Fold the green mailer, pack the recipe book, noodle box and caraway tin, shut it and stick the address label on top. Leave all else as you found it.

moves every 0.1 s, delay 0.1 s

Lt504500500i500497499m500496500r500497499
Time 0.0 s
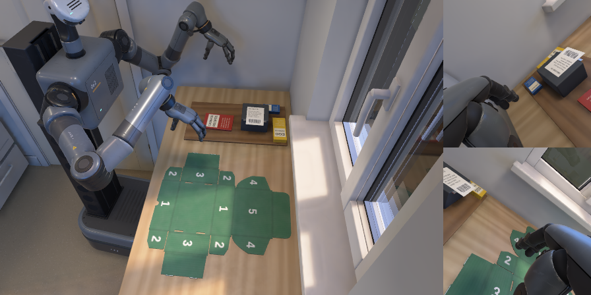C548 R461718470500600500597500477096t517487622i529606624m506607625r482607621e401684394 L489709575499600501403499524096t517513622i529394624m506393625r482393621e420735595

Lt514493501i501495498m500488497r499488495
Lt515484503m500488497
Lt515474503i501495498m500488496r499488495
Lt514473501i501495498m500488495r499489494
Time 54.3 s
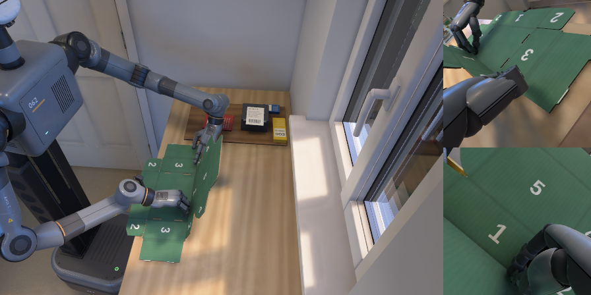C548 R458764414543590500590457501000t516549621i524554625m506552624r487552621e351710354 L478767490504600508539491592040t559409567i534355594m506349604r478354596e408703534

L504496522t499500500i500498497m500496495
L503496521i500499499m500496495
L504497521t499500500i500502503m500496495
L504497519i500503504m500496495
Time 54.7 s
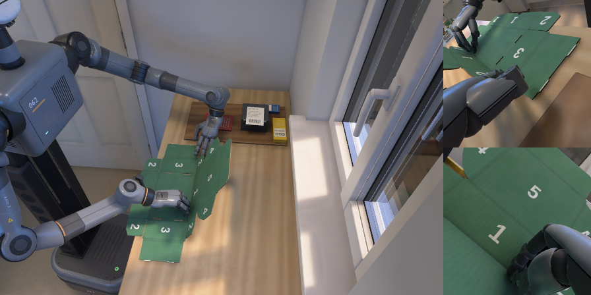C548 R458764414543590500590457501000t516549621i524554625m506552624r487552621e351710354 L479765499504600508539491592042t559409567i534353592m506347602r478354596e408701538

L503498514t502500501i500502502
L502499509t503500501m500498498
Li500501501
Lt499500499m500501501
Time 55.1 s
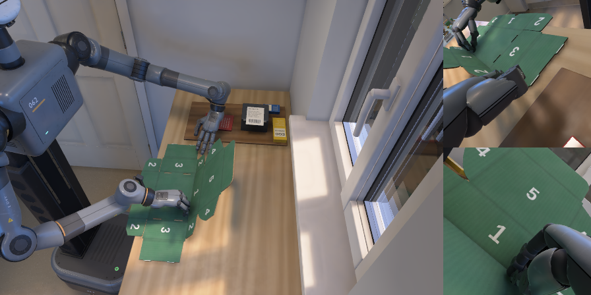C548 R458764414543590500590457501000t516549621i524554625m506552624r487552621e351710354 L480764505504600508539491592042t562409568i534356595m506344598r478354596e408700540

Lt497500499m500502502
Lt498500499m500503503
hold
Lt502500500
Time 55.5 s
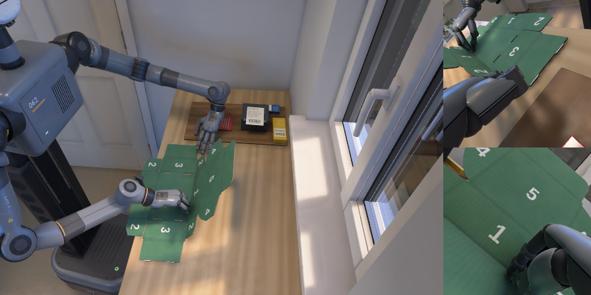C548 R458764414543590500590457501000t516549621i524554625m506552624r487552621e351710354 L480764505503600508539491592040t560409567i533357596m506347601r478354596e408700540

L502501499
Lt499501500
L502501499
hold
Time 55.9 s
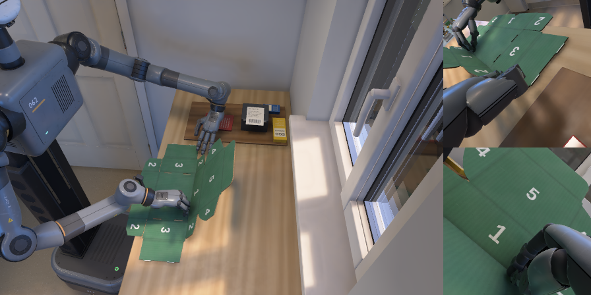C548 R458764414543590500590457501000t516549621i524554625m506552624r487552621e351710354 L480764505503600508539491592041t560410568i533357596m506347601r478354595e408700540

hold
R487494501500499500500 L490494506t501499500
R471482503500499499500t503511494i499489495m500497498r500504501 L478488510499498501500t503499501
R460479507501500496500t502490501i501508500m500507500r499511501e471496489 L469488508498496501500
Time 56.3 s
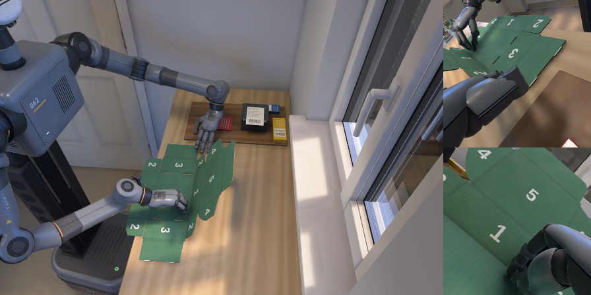C548 R454762414543590501590457502000t516549621i524554625m506552625r487552621e349710353 L478763506503600508539491592041t560410567i533357596m506347601r478354595e406700541

R452487509501500495500t500475503i502518500m500518501r498522501e468497493 L465491502498496500500t499500500
R451493510500500495500t499469503i501515500m500521500r498517500e466497495 L465494496498496500500
R452495510500500495500t500476502i501515500m500515500r499510499e467496497 L468496490498495501500
R452496510501500494500m500509499r499506499e467496498 L474498482t500501500
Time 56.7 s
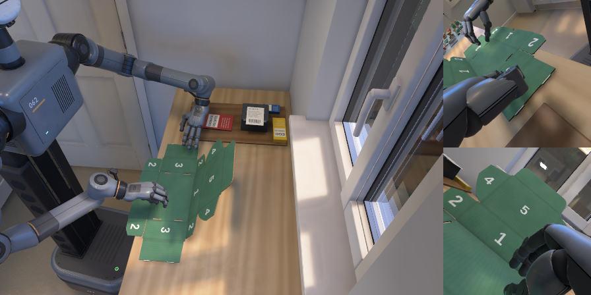C548 R431756419550587501587450502034t516521624i526571625m506572625r485572621e332708349 L461758506502600506532494595040t560409568i533357596m506347601r478354595e389702552

R452497511501501492500t501496500e469496500 L479500475499498501500t502500500
R452502513500502488500i500501500m500502500e473499505 L482500470
R452506516500502485500e478502510 L484501469t499500499
R454511518500503481500e484508516 L487502468
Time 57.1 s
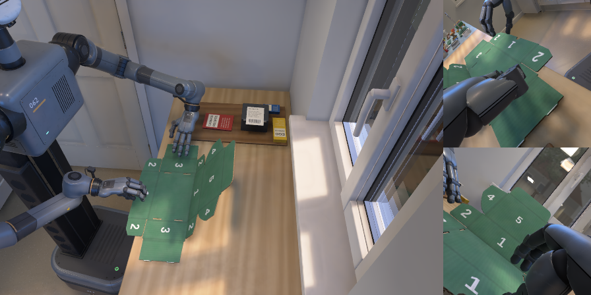C548 R413756423562579500579438500042t517517624i526576625m506576624r485576621e322707349 L454758495502600505530495595040t561409568i533357596m506347601r478354595e385704552

R458514519500504478500e491515523 L491503466501501500500t498500500
R471519520500504476500 L495505465t500500501
R485522518500504476500 L498506465501502500500t502500501
R499519512499502483500 L498506465501502500500t503500501
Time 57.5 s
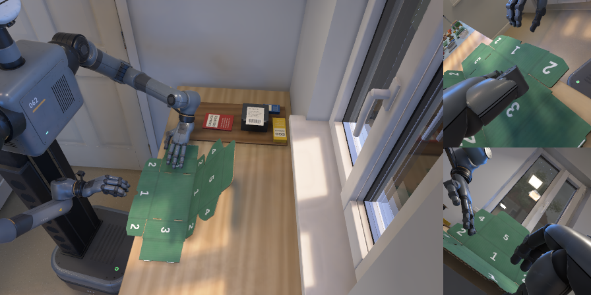C548 R399762431584554495554416496042t517517624i526576625m506576625r485576621e318713359 L450760481502600506531493595041t560410568i533357596m506347601r478354595e386707548

R507515506499501492500 L499508467501502499500
R507508501500501497500 L499515473501502499500t498500499
L499521480t497500499
L499520489500501500500t498500499
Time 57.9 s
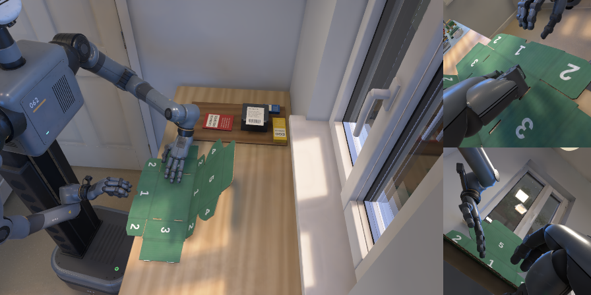C548 R401767433590542492542409496042t517517624i526576625m506576625r485576621e322719369 L449765468502600509534491594040t561409568i533357596m506347601r478354595e391710540

L499515497
L500509501t502500500
L499506501m500504505
Lt499500500m500503505
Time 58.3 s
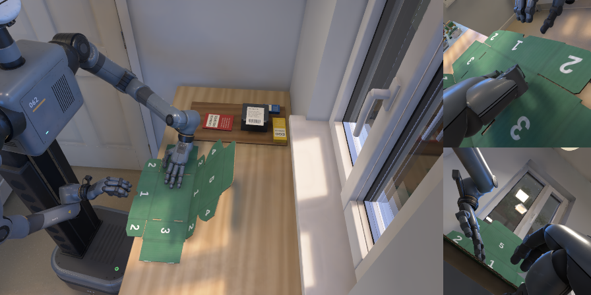C548 R400766434590543492542410496042t517517624i526576625m506576625r485576621e322719369 L450770466502600506534493594042t560410567i533357596m506344597r478354595e391712537

Li500501501
Li500502502m500505507
Lt501500500m500508509r500499498
R504501499t500506500i500495500m500495500r500495500 Lt502500501i500502502m500505507
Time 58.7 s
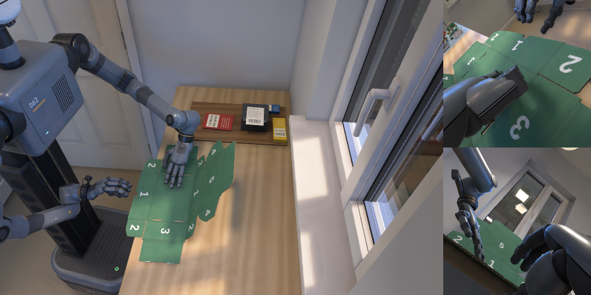C548 R401766434590543492543410496042t517517624i526576625m506576625r485576621e322719369 L449770466502600505534494594042t559409567i533358597m506343597r478354595e391712538

R511501498 Lt503500501m500504505
R517501498i499495500m500495500r500495500 Lm500506507r500497496
R518501498t500504500i499495500m500495500r500495500 Lt498500500i500499500m500505506
R517501497t500504500i499495500m500495500r500495500 Lt497500499i500499499
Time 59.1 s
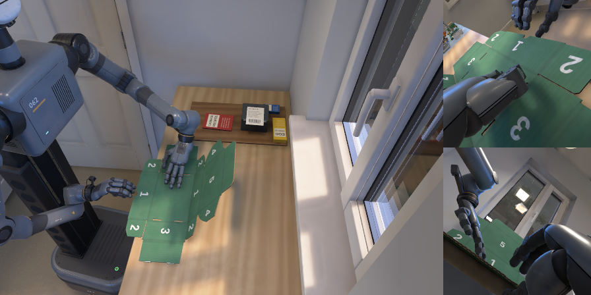C548 R407767433590543492542410496030t517523624i526570625m506570625r485570621e325720369 L449770465502600505534494594042t562409568i533358597m506344598r478354595e391712538

R516501497t500504500i499494500m500495500r500495500 Lt498500499i500498498m500506507r500499499
R514501498t500504500i499494500m500495500r500495500 Li500498497m500507508
R511501499t500504500i499494500m500495500r500495500 Lt502500500i500497495m500508509
R507500499t500504500i499494500m500495500r500495500 Lm500509510
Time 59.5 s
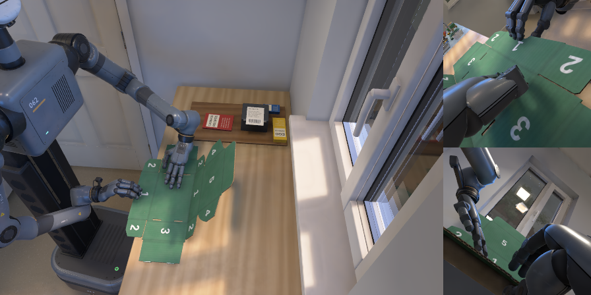C548 R412767432590543492542410496020t517527624i525563625m506564625r486565621e328720369 L449770465502600505534494594042t559409567i533357597m506344598r478353594e391712538

Rt500504500i499494500m500495500r500495500 Lt499500500i500497495
Rt500505500i499494500m500495500r500495500 Lm500509510
Rt500505500i499494500m500495500r500495500 Lm500509510
Rt500505500i499494500m500495500r500495500 Lt501500500
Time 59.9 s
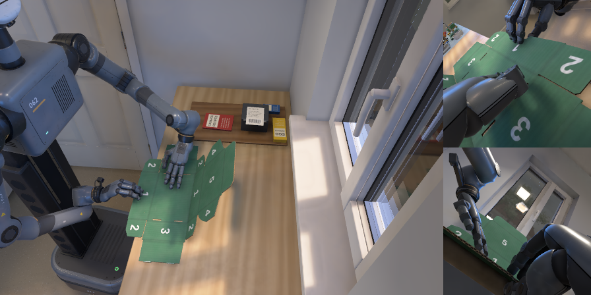C548 R413767432590543492542410496008t517532624i524556625m506558625r486558621e329720369 L449770465502600505534495594042t559409567i533356596m506345598r478353594e391712537

Rt500505500i500498499m500494500r500495500
Rt500503500i500499499r500495500 Lt503500501m500509510
Rt501508497i499492497m500498498r501493500
Rt502519493i499487495m500496497 Lt499500500
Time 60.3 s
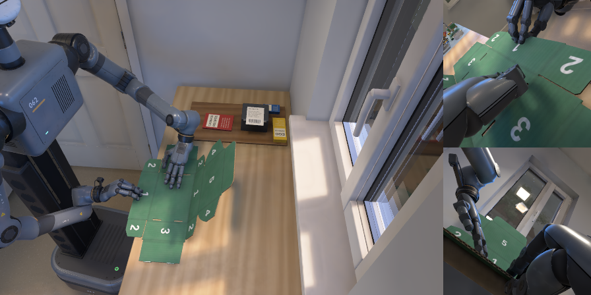C548 R413767432590542492542409496002t517535624i524553626m506554626r487553621e328720369 L449770465502600505534495594042t561409568i533356595m506345599r478353594e391712537

Rt503529487i499483492m500493495r500495498
Ri499484492m500494497r500494497
Rt504531487i499483493m500494498
Rt504530487r500496498 Lt501500500
R502495499500498506500
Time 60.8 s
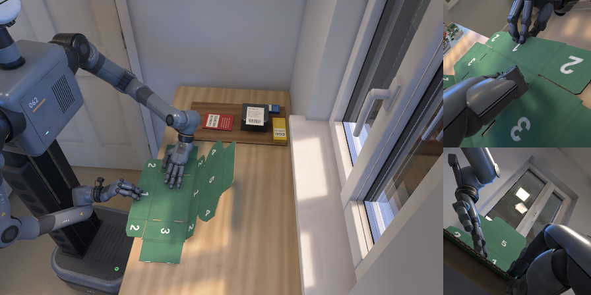C548 R413767432590542492542409496000t516536624i524551625m506552623r487550621e329720369 L449770465502600505534495594042t560409568i533356595m506345599r478353594e391712537

R505485498500497514500 Lt499500500
R507483498501497518500
R507486499501498518500
R507488499501499517500 Lt501500500
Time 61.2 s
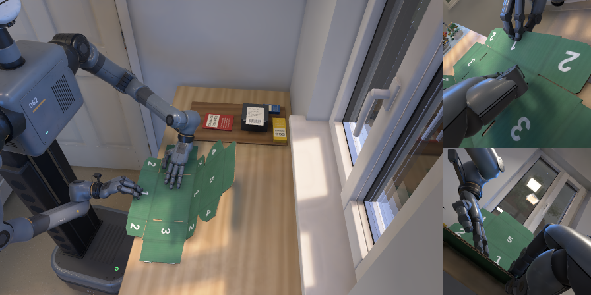C548 R414762431581559496559419497000t516536624i524550625m506550623r487549621e324716361 L449770465502600505534495594042t559409568i533356595m506345599r478353594e391712537

R508489499501499517500 Lt502500500
R508491499500498517500 Lt503500500
R509492499500498517500
R509493499500499518500t505530487m500497499 Lt499500500
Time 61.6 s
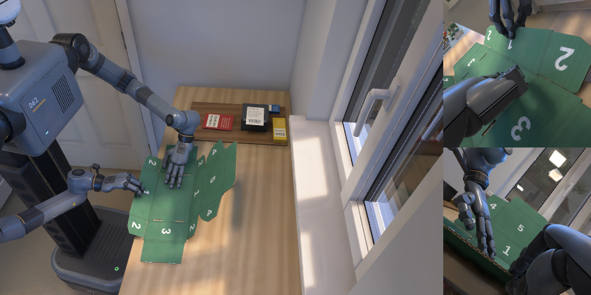C548 R416759431565576498576435498000t516536624i524550625m506550623r487549620e321714360 L449770465502600505534495594042t561409568i533356595m506345599r478353594e391712537

R510493499500499518500 Lt497500500
R510495499500499517500e508504503 Lt498500500
R511496499500499517500 Lm500509510
R512497499499499518500 Lt502500500
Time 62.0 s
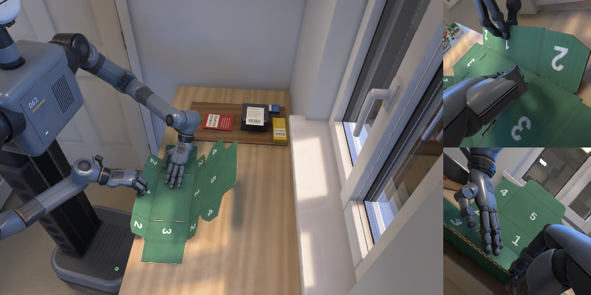C548 R419756431544590500590456499000t517536624i524550625m506550624r487549620e321715361 L449770465502600505534494594042t559409568i533356595m506345599r478353594e391712537

R512499498499499518500
R512501498499498518500 Lt499501500m500509510
R513502498499498518500e530504504
R513504498499499519500e533504505
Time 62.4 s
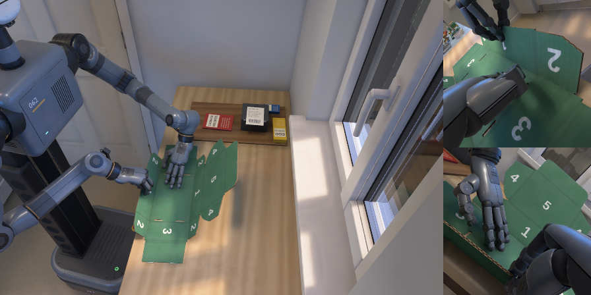C548 R423754431516599501599484502000t517536624i524550625m506550623r487548620e332718363 L449769465502600505533494594042t560410568i533356595m506345599r478353594e391712537

R513505498498499519500e533503507 Lt501500500
R511507498498499516500t505531486m500499499r500499500 Lm500509510
R508508498499500512500 Lt503499501
R504508498499500507500
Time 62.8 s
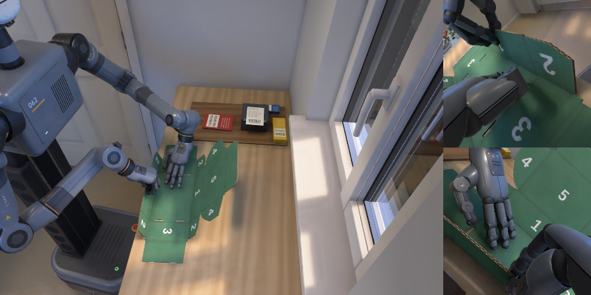C548 R426753431495600501600505504000t517536624i524550625m506549623r487547620e342718365 L449769465502600505533494594042t560410568i533356595m506345599r478353594e391712537

Lt499500500i500498497m500509510
Lm500508509
Lm500508508
Lm500507508
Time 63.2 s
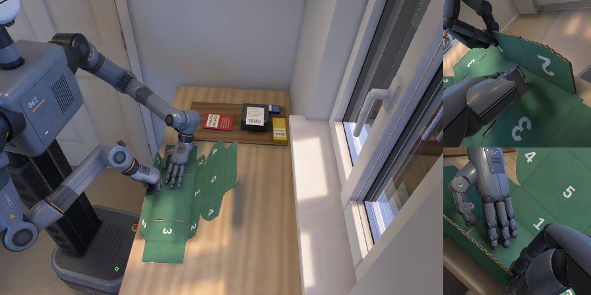C548 R427753431490600501599510504000t517536624i524550625m506550623r487547620e344719366 L449769465502600505533495594042t560409568i533356595m506345600r478353594e391712537

R502508498m500500501 Lt501500500
R505508498 Lm500509510
R507509498 Lt499500499m500508509
R507509498
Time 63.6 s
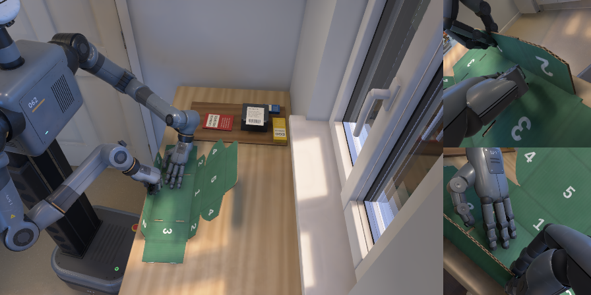C548 R428753431490600501599510504000t517536624i524550625m506550624r487547620e345719366 L449769465502600505533494594042t561410568i533356595m506345599r478353594e391712537

R506509498 Lt499500500
Lm500507508
Lt502500501
Lt503500501
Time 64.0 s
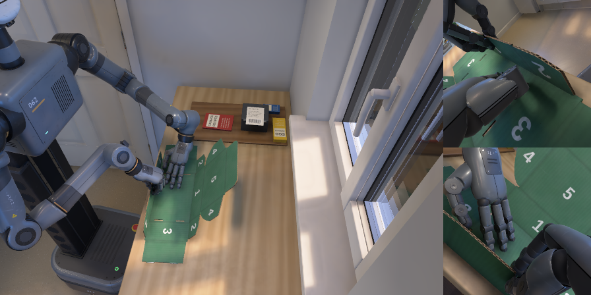C548 R430753431490599501599510505000t517536624i524550625m506550624r487547620e346719367 L449769465502600505533494594042t559410568i533356595m506345599r478353594e391712537

L499504503m500507507
L499494513503499500500t499500499m500506507
L499480528502495500500t497500499m500507508
L500478541500489500500m500507507
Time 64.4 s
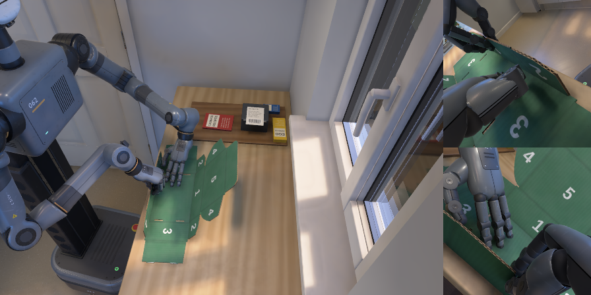C548 R430753431490599501599510505000t517536624i524550625m506550624r487548620e346719367 L449767469502600506531494595040t561409568i533356595m506349604r478353594e390712539

L500487550498484500500t500501500m500499499e468492526
L499495554498481501500t502500501m500496496e462493523
L499497555497480501500m500495494
L506498549497479500500t499500500
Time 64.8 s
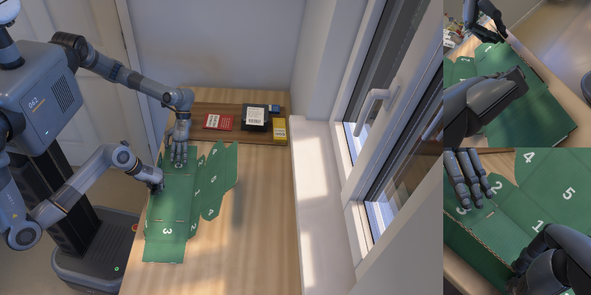C548 R430753431490599501599510505000t517536624i524550625m506550624r487548620e346719367 L448761491501600503506497600040t561410568i533356595m506349604r478353594e377708550

L514501539498476500500m500498498
L524504524499474501500m500499499
L533507509500473501500t501500500
L532511494500481500500
